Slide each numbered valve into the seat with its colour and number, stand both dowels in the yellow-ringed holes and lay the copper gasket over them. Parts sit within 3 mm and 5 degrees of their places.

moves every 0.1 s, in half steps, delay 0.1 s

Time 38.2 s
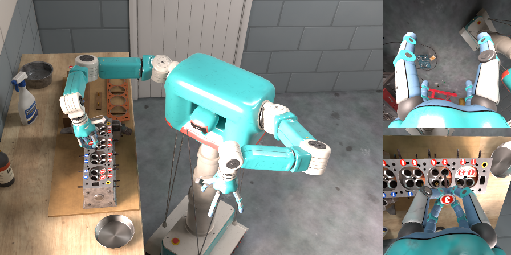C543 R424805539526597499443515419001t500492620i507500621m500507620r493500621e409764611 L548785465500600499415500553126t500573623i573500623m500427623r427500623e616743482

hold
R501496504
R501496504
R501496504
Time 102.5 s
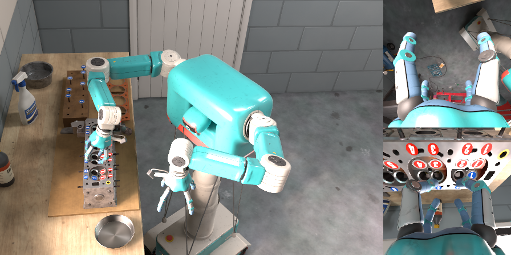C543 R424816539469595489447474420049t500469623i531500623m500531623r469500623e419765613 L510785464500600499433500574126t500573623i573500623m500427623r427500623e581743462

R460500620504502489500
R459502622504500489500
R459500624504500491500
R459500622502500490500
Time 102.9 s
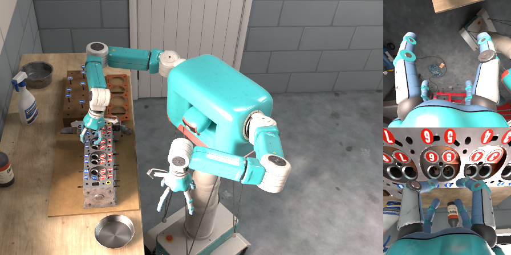C543 R416817565477597492444481419049t500469623i531500623m500531623r469500623e415764640 L510785464500600499433500574126t500573623i573500623m500427623r427500623e581743462

R460500620504502489500
R460500620504502489500
R460502620504500491500
R459504622504500491500
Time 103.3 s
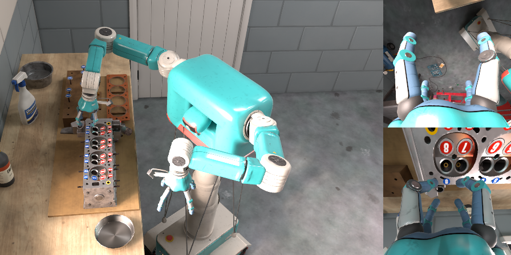C543 R407818592485599495442487419049t500469623i531500623m500531623r469500623e421760666 L510785464500600499433500574126t500573623i573500623m500427623r427500623e581743462

R459504622504500489500
R459508622504500489500
R460512620504500491500
R461520614504502491500
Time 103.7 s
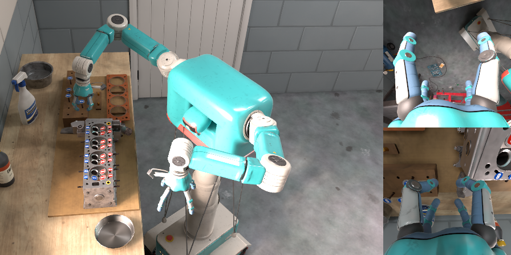C543 R398819618493600498441494419049t500469623i531500623m500531623r469500623e432754684 L510785464500600499433500574126t500573623i573500623m500427623r427500623e581743462

R466528603502502490500
R477536569501500494500
R489540530
R498526508
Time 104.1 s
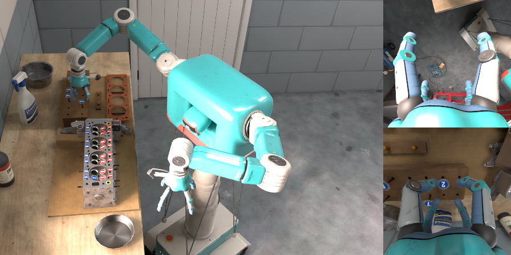C543 R391826640500600499441499420049t500469623i531500623m500531623r469500623e438751690 L510785465500600499433500574126t500573623i573500623m500427623r427500623e581743462

hold
hold
hold
hold
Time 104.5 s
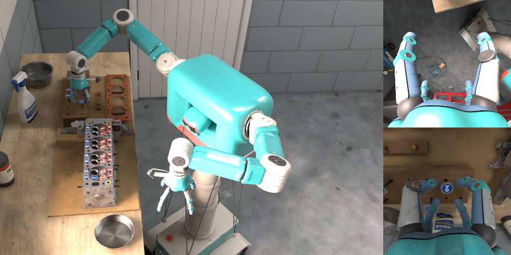C543 R391829641500600500441500419049t500469623i531500623m500531623r469500623e438751690 L510785465500600499433500574126t500573623i573500623m500427623r427500623e581743462

hold
hold
R500498498
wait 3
R504514501t500504500i496500500m500497500r505500500
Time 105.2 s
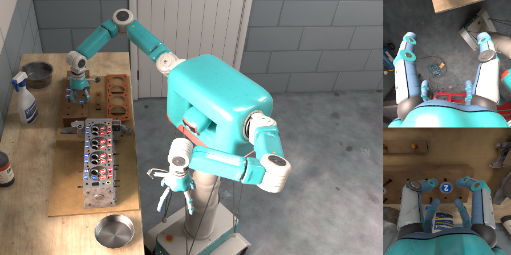C543 R391829640500600500441500419049t500469623i531500623m500531623r469500623e437752690 L510785464500600499433500574126t500573623i573500623m500427623r427500623e581743462

R504530501t500505500i495500500m500496500r506500500
R504534501t500505500m500496500
R502526502t500505500i495500500m500496500r506500499
R502514502t500505500i495500500m500496500r506500499
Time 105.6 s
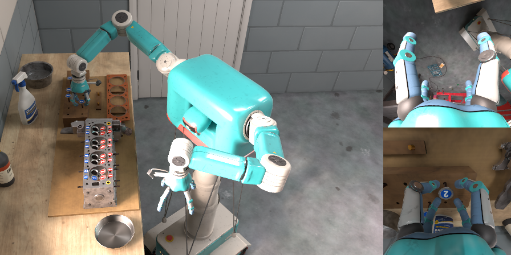C543 R391835640500600500441500419042t500473623i527500623m500528623r474500623e436753689 L510785464500600499433500574126t500573623i573500623m500427623r427500623e581743462

R502506502t500505500i495500500m500496500r506500500
Rt500505500i495500500m500496500
R500498500t500505500i495500500m500496500r504500500
Rt500505500i495500500m500496500r505500500
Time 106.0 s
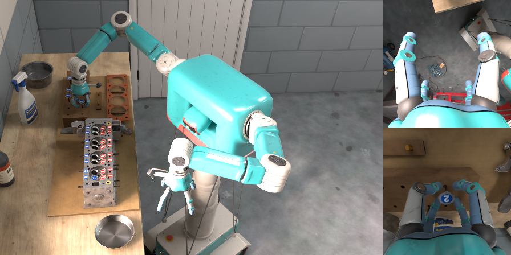C543 R391837640500600500441500419032t500479623i522500623m500524623r480500623e436754689 L510785464500600499433500574126t500573623i573500623m500427623r427500623e581743462

Rt500505500i495500500m500496500r505500500
R502494500t500505500i495500500m500496500r505500500
R502488500t500505500i495500500m500496500r505500500
R502464500t500505500i495500500m500496500r505500500
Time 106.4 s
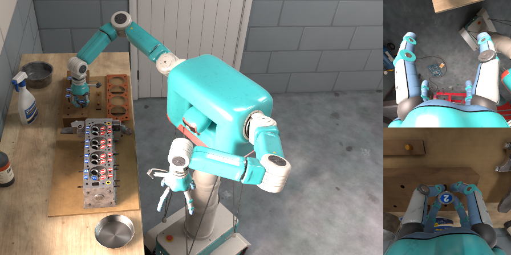C543 R391837640500600500441500419021t500485623i517500623m500520623r485500623e436754689 L510785464500600499433500574126t500573623i573500623m500427623r427500623e581743462

R502436502t500505500i495500500m500495500r506500500
R502410502t500499500i495500500r500500499
R502392498i494500500m500495500
R510386482i494500500m500501500
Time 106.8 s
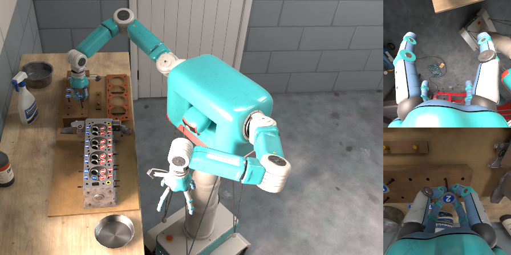C543 R391825640500600500441500420013t500489623i511500623m500516623r489500624e439750691 L510785464500600499433500574126t500573623i573500623m500427623r427500623e581743462

R519390461499500504500i494500499
R532422425498500508500t500502499i497500498m500498499r501500499
R545458397498498510500t500508496i490500493m500488495r511500495
R549482384496498509500t500514492i483500487m500479489r519500489e453518453
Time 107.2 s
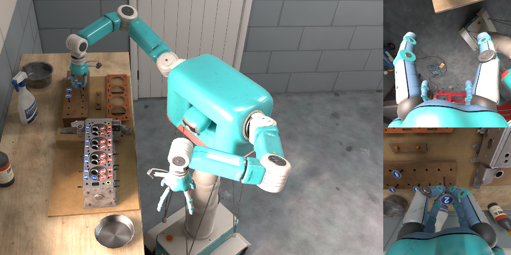C543 R395803631497600499441497420015t500487623i506500623m500516623r486500623e439747690 L510785465500600499433500574126t500573623i573500623m500427623r427500623e581743462

R550490380496500511500t500516490i479500484m500477485r523500485e448516440
R553492378496500511500t500513492m500482488
R553494378496500511500i481500486
R552492380496500511500m500484490r521500487
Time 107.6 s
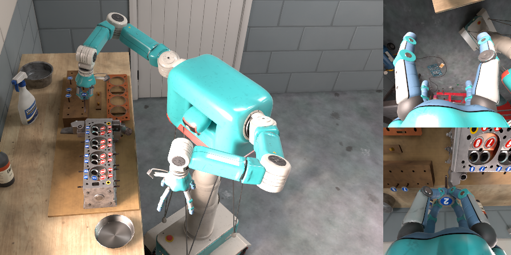C543 R406801605488599497442490419001t500492621i503500621m500507620r490500621e428752677 L510785464500600499433500574126t500573623i573500623m500427623r427500623e581743462

R552492382496500511500
R552492380496500511500
R552494382496500509500e476506372
R552494380496500511500e489498369
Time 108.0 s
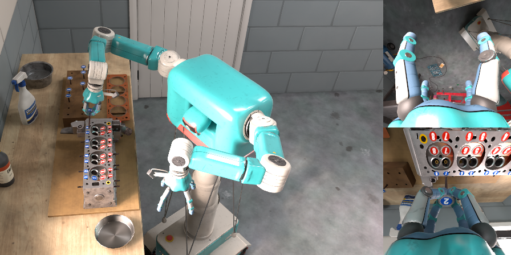C543 R416800578479598494443483419001t500492621i504500621m500507620r490500621e417757652 L510785464500600499433500574126t500573623i573500623m500427623r427500623e581743462

R552492380496500511500
R552492382496500511500
R552494382496500511500
R549498384496498511500
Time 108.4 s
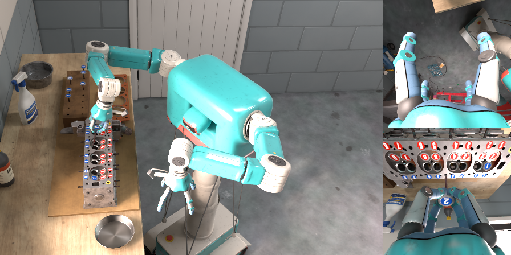C543 R427799552471595491445476420001t500493621i504500621m500507620r490500621e418756623 L510785464500600499433500574126t500573623i573500623m500427623r427500623e581743462

R543506393496498509500i481499486r521499486
R523522429496500507500i481499486r521499486
R503534468i481499486r521499486
R495524495i481499486r521499486
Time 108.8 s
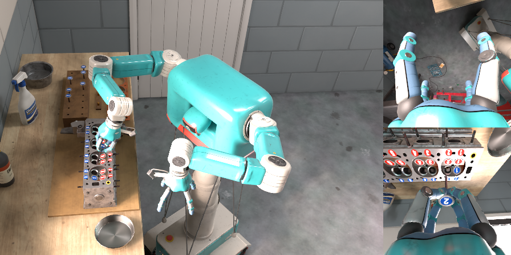C543 R435801529464593489447470420001t500493621i504500621m500507620r490500621e425757601 L510785464499600499433500574126t500573623i573500623m500427623r427500623e581743462

Ri481499486r521499486
R502498500i481499486m500485490r521499486
Ri481499486r521499486
R502500502i481499486r521499486
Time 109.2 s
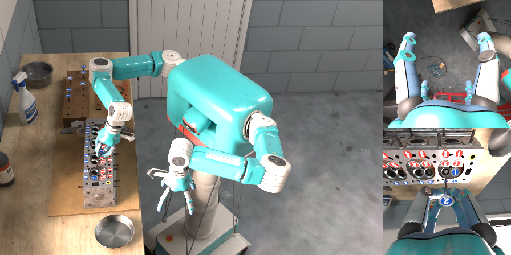C543 R435805528464593488447470421001t500493621i504500621m500507620r490500621e425759601 L510785464500600499433500574126t500573623i573500623m500427623r427500623e581743462

R498516498506500501500i481499486r521499486
R493536492509502504500i481498486r521498486
R489548494507502504500i481498486r521498486
R486550497i481498486r521498486e501520494
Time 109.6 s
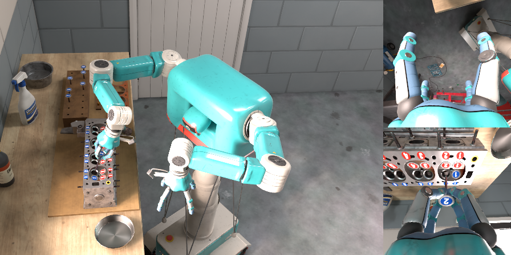C543 R434809527463593492447472420001t500493621i504500621m500507620r490500621e426761598 L510785464500600499433500574126t500573623i573500623m500427623r427500623e581743462

R484550501i481498486r521498486
R484546499i481498486r521498486
R492528498i481498486r521498486
Ri481498486r521498486
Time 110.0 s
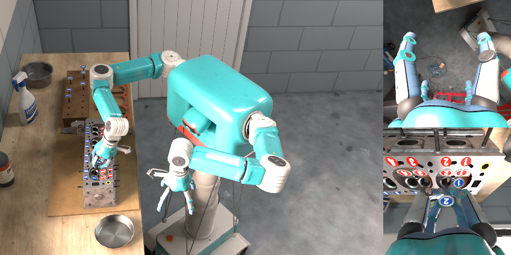C543 R430820527462592493447473420001t500493621i504500621m500507620r490500621e426767598 L510785464499600499433500574126t500573623i573500623m500427623r427500623e581743462

R502498502i481498486r521498486
Ri481498486r521498486
Ri481498486r521498486
Ri481498486m501485491r521498486
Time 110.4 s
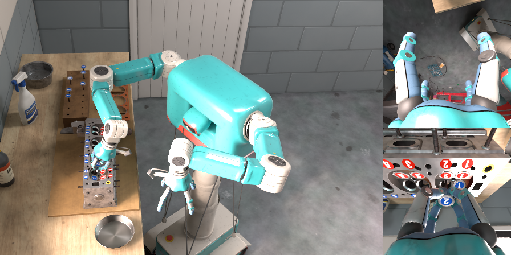C543 R430822527462592493447473420001t500493621i504500621m500507620r490500621e426767598 L510785464500600499433500574126t500573623i573500623m500427623r427500623e581743462

Ri481498486m501485491r521498486
Ri481498486m501485491r521498486
R503496503i481497486m501485490r521497486
Ri481497486m501485490r521497486
Ri481497486m501485490r521497486
Ri481497486m501485491r521497486
R500498500t500506497i490498494m500492496r512498494
R500500502t500499500i499500500m500499500r501500500
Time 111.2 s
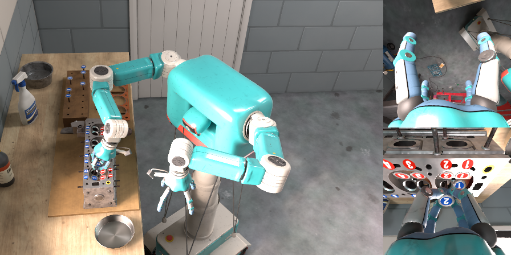C543 R430822527462592493447473420001t500492621i504500621m500507620r490500621e426767598 L510785464500600499433500574126t500573623i573500623m500427623r427500623e581743462

R500502502t500499500i501500500m500501500r499500500
R500502502t500498500i502500500m500502500r497500500
R500502500t500497499i504500499m500503499r497500499
Rt500492500i512500500m500509500r492500500
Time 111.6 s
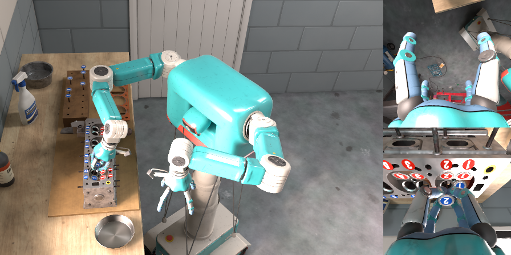C543 R429823527462592493447473420006t500490622i505500621m500509621r488500622e426768598 L510785464500600499433500574126t500573623i573500623m500427623r427500623e581743462

R502500500t500483501i522500502m500519501r483500501
Rt500483502i522500502m500519502r484500501
R503486507t500487501r488500501
R505462513i509500501
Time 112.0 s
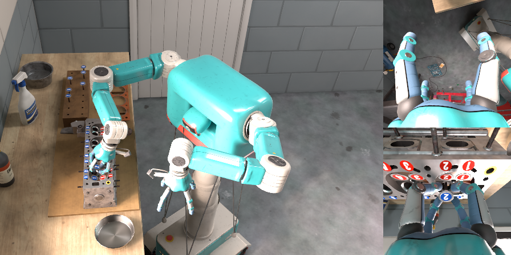C543 R429823527462592493447473420035t500475622i522500622m500523622r475500623e426768598 L510785464500600499433500574126t500573623i573500623m500427623r427500623e581743462

R496456540500502498500
R475472580501502494500
R460490610502500492500i501500500
R454496621500500492500e461492625
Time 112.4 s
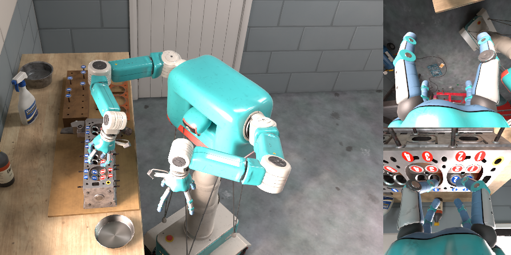C543 R427817536464593494446474420047t500469623i531500623m500530623r470500623e422765607 L510785464499600499433500574126t500573623i573500623m500427623r427500623e581743462

R454500621502500492500e472488629 Le500500498
R454500619502500492500
R454504621502500490500
R450498618502500492500
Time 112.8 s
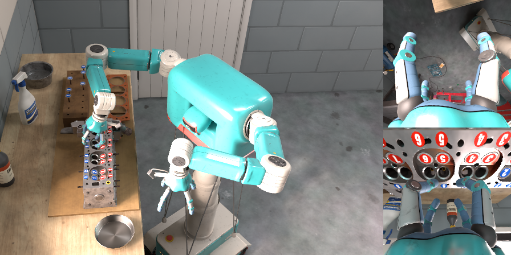C543 R417818562470595495445478420048t500469623i531500623m500530623r469500623e415763635 L510785464500600499433500574126t500573623i573500623m500427623r427500623e581744462

R451502622502500492500
R454500621502500492500
R454500621502502492500
R454502619502502490500
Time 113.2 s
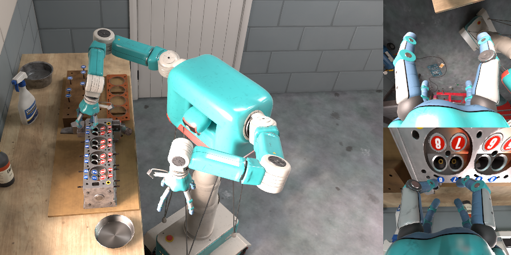C543 R406818588476597495444482419048t500469623i531500623m500530623r469500623e420760663 L510785464500600499433500574126t500573623i573500623m500427623r427500623e580743462

R452502619502500490500
R452500621502500492500
R452502619502500492500
R452504619504500493500
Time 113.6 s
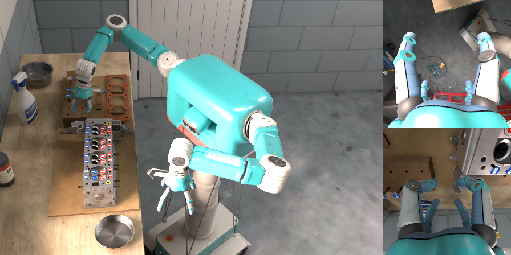C543 R396819614483599497442487420048t500469623i531500623m500530623r469500623e431754683 L510785464500600499433500574126t500573623i573500623m500427623r427500623e580743462

R452504619504500493500
R452504619502500492500
R454506621502500492500
R454506621502500492500
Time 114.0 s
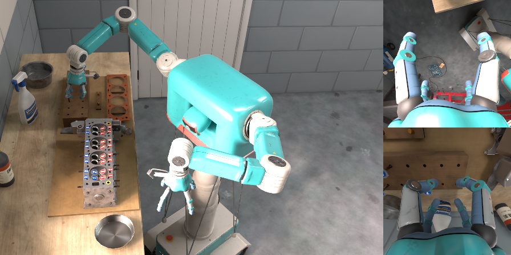C543 R386820640489599498441492420048t500469623i531500623m500530623r469500623e440748691 L510785464500600499433500574126t500573623i573500623m500427623r427500623e580743462

R452506619502500492500
R452506617502498492500
R454508617502498492500
R455514615501500494500
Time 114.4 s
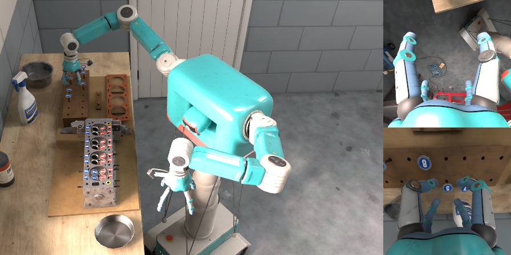C543 R375822666496600499441497419048t500469623i531500623m500530623r469500623e442748693 L510785464499600499433500574126t500573623i573500623m500427623r427500623e581743462

R465522589503500497500
R481536549
R494532519502500498500
R499514506
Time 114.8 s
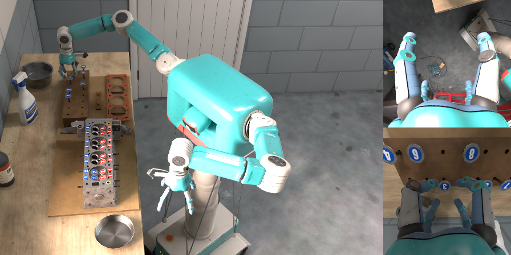C543 R368827685500600500441500419048t500469623i531500623m500530623r469500623e437754691 L510785465500600499433500574126t500573623i573500623m500427623r427500623e581743462

hold
hold
hold
R500514500t500504500i495500500m500496500r505500500
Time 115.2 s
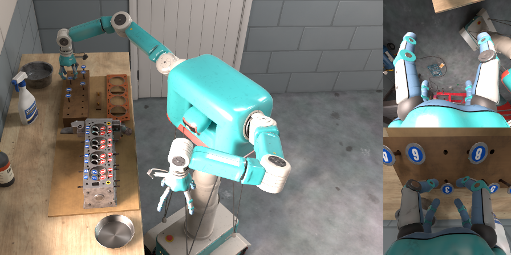C543 R368829686500600500441501419048t500469623i531500623m500530623r469500623e436755690 L510785464500600499433500574126t500573623i573500623m500427623r427500623e581743462

R500530500
R500534500i495500500m500496500
R500528500t500504500i495500500m500496500r505500500
R502516502t500504500i495500500m500496500r505500500
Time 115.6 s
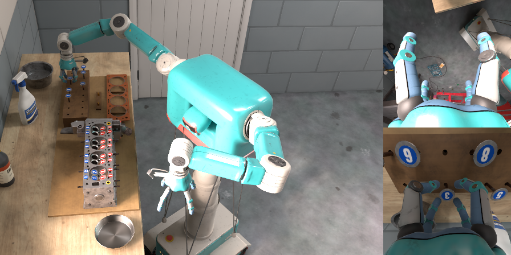C543 R367836685500600500441501419040t500473623i526500623m500527623r474500623e435757690 L510785465500600499433500574126t500573623i573500623m500427623r427500623e581743462

Ri495500500m500496500r505500500
R502500500t500504500i495500500m500496500r505500500
Rt500504500i495500500m500496500r505500500
Ri495500500m500496500r505500500
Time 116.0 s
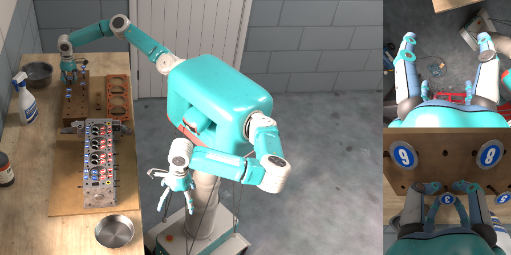C543 R368837685500600500441500419031t500478623i521500623m500522623r479500623e435758689 L510785464500600499433500574126t500573623i573500623m500427623r427500623e581743462

Rt500504500i495500500m500496500r505500500
R500494500t500504500i494500500m500496500r505500500
R500486500t500504500i494500500m500496500r505500500
R502462502t500504501i494500500m500496501r505500500
